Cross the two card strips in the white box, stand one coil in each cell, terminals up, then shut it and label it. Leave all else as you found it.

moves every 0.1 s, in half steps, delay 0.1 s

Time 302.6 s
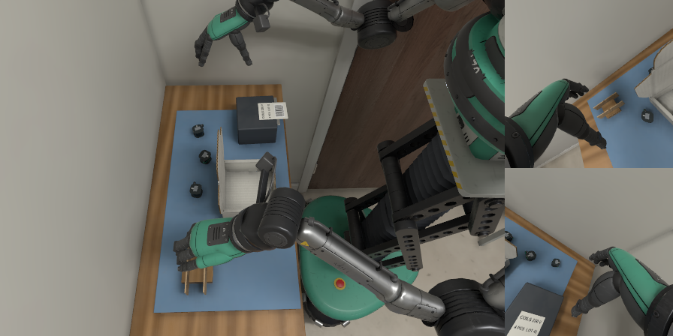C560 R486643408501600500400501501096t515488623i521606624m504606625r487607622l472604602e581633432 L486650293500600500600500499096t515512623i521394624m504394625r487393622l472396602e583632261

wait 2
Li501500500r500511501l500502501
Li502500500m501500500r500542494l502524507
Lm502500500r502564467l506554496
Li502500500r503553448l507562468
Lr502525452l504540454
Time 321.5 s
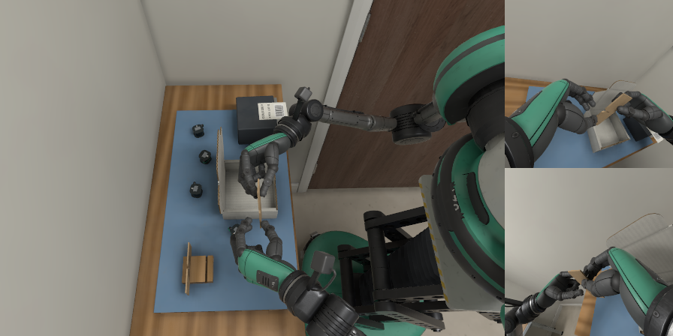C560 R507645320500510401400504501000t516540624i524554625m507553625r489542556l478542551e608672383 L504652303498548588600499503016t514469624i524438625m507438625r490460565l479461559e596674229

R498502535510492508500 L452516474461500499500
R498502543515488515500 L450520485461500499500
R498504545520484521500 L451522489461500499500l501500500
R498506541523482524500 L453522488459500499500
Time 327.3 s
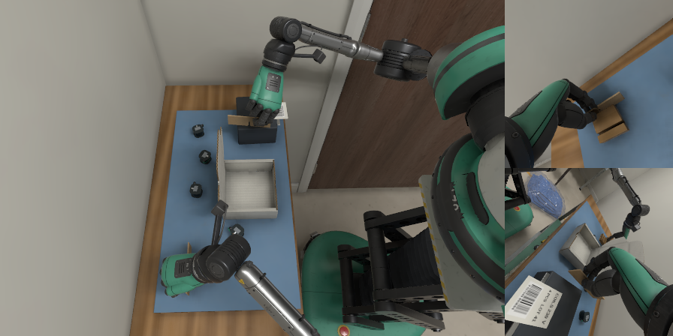C560 R508666382466594502502503400000t515540624i524554625m506552625r490543556l478542551e597647416 L466688289500600500600500504000t515462625i524447626m507447626r490460566l479461560e555656234

Lt502483493i498507497m499507496
Li498508497r500500497l501500497
Lm499508496r500500497
Ll500500498
Lr500500497l500500498
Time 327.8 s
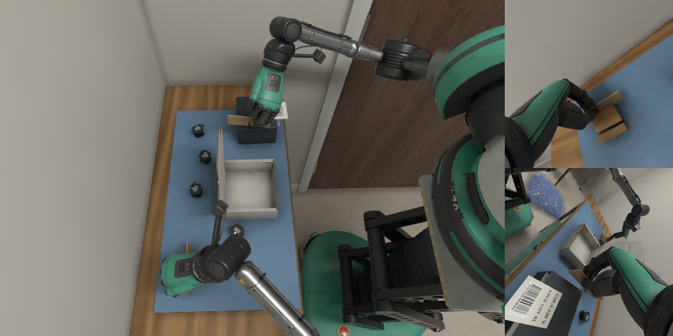C560 R508666382466594502502503400000t515540624i524554625m506552625r490543556l478542551e597647416 L466688289500600500600500504000t515460624i523446625m506447625r490460562l479461556e555656234

L500496500
L502476500r500499497l500499498
L507454503
L528440509
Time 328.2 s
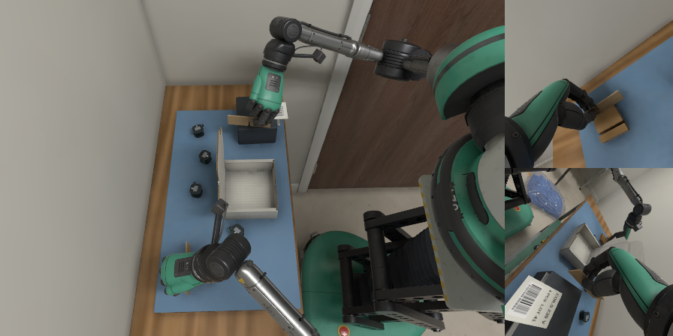C560 R508666382466594502502503400000t515540624i524554625m506552625r490543556l478542551e597647416 L466685289500600500600500504000t515460624i523446625m506447625r490460559l479460553e555656234

L554442518t501485494i499508497r500499498l500499498
R502500500 L581462532e516512489
L598486543500502500500
L600494555r499499499l500499499
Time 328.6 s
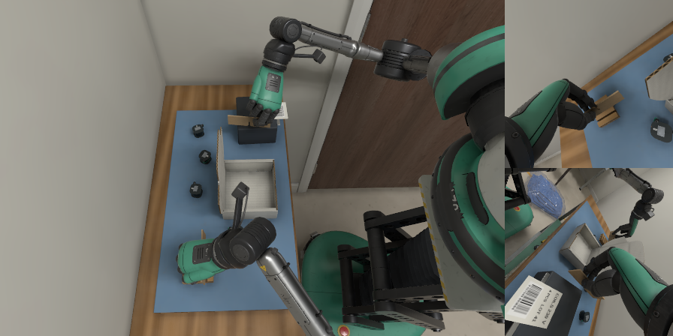C560 R508666382466594502502503400000t515540624i524554625m506552625r490543556l478542551e597647416 L476676292499600500600501504000t515460624i524447625m506447625r490459557l478459551e556656233

L592490568
L571482586e495506552
L551480600e471486560
L533482610e463476572
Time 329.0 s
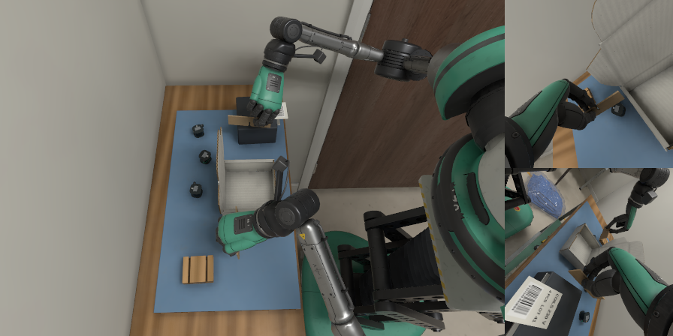C560 R508666381466594502502503400000t515540624i524554625m506552625r490543556l478542551e597647416 L495673309499600500600501503000t515460624i524447625m506447625r490458556l478458551e559660238

L523492612e473480584
L516498607e486482588
L510504598e486476576
L506508576e481470550
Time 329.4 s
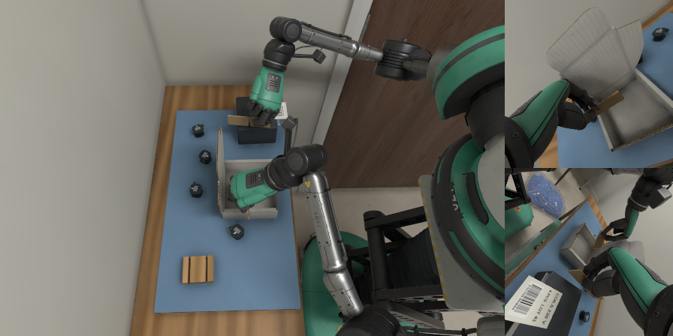C560 R508666382466594502502503400000t515540624i524554625m506552625r490543556l478542551e597647416 L500672331500600499600500503000t515460624i524447625m506447625r490458556l478458551e553656254

L504512552e481472528
L500508524e488484510
L499502506
hold
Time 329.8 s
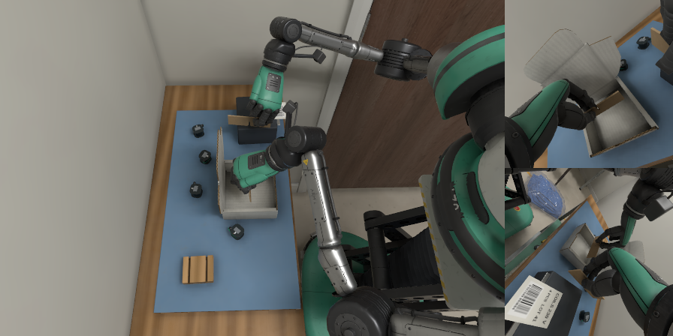C560 R508666382466594502502503400000t515540624i524554625m506552625r490543556l478542551e597647416 L501674340500600499600500503000t515460624i524447625m506447625r490458556l478458551e550650262

hold
hold
hold
L502516500501502506500e497500486
L504532499500504512500e493500475
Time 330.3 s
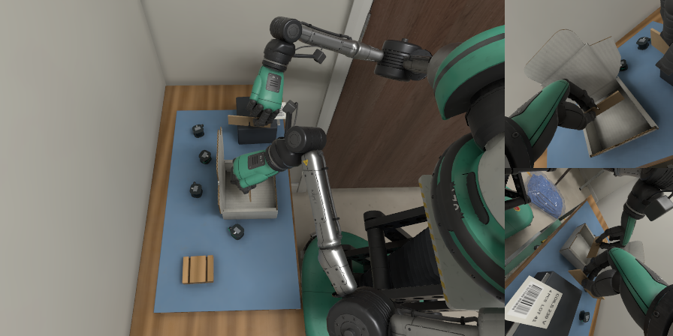C560 R508666382466594502502503400000t515540624i524554625m506552625r490543556l478542551e597647416 L501674340500600500600500503000t515460624i524447625m506447625r490458556l478458551e550650262

Rm499490494 L504548497500504512500e500506476
L504552499501502508500e509514484
L502550500e513514492
L500540500
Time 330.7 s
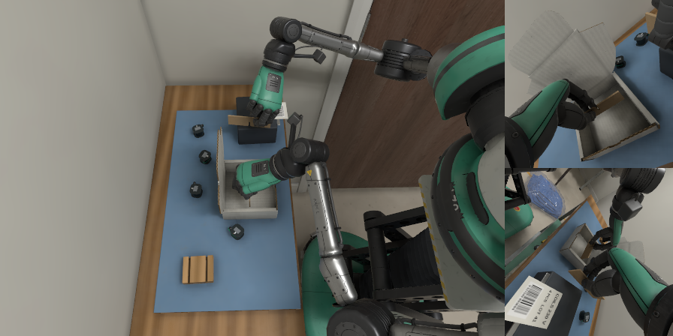C560 R508666381466594502502503400000t515540624i524554625m507552625r490543556l478542551e597647416 L501682340492600500600508501000t515460624i524447625m506447625r490458556l478458551e550652258

R500500500 L500530500
L500520500t500489496i499506498m500506497r500499500
L500510500t500496499i499502499m500502499
Lt500501500i500499500m500499500r500501500
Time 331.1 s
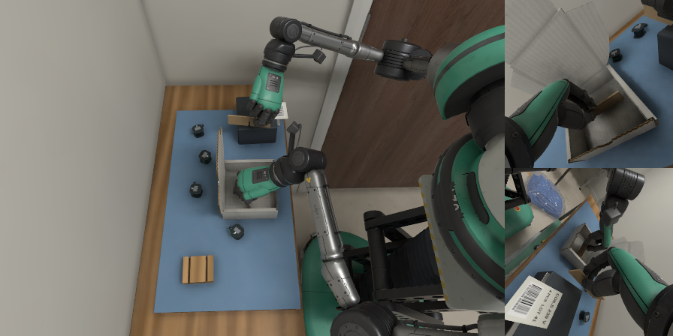C560 R508666382466594502502503400000t515540624i524554625m507552625r490543556l478542551e597647416 L501689340492600500600508501000t515460624i524447625m506447625r490458556l478458551e552653257

Lt500501500i500498500r500501500
Lt500502500i500498500m500498500
Lt500502500i500497500m500497500
Lt500505500i500494500m500493500r500500501l500501501
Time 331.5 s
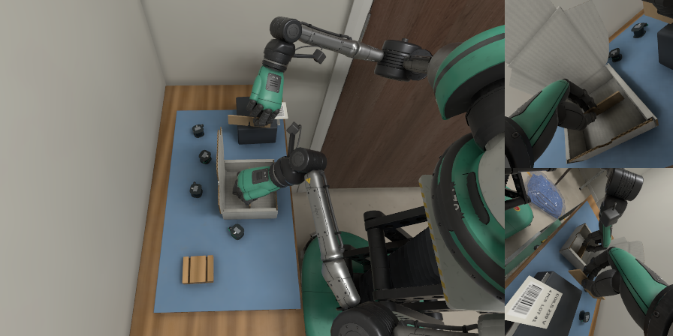C560 R508666382466594502502503400000t515540624i524554625m507552625r490543556l478542551e597647416 L501690340492600501600508501002t515462624i524445625m506445625r490458556l478458550e552654257

Lm500494500r500501504l501503503
Lr500499505l500501504
Lr500501506l501502504
R499500496 L500496500l501501505
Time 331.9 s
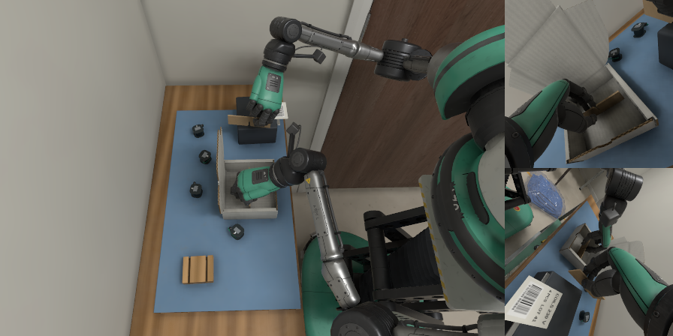C560 R508666382466594502502503400000t515540624i524554625m507552625r490543556l478542551e597647416 L501690340492600501600508501013t515467624i524439625m506439625r490459559l478460553e552654257

R500506480500496500500 L500476500r500500502l501501504
R502512457500492500500 L503454495t500504500i500497500m500497500r500500502l500500503
R508520431500492500500 L512444475503506504500t500509500i500492500m500492500r500500502
R512526414500492500500 L519448450507510503500r500500502l500500502
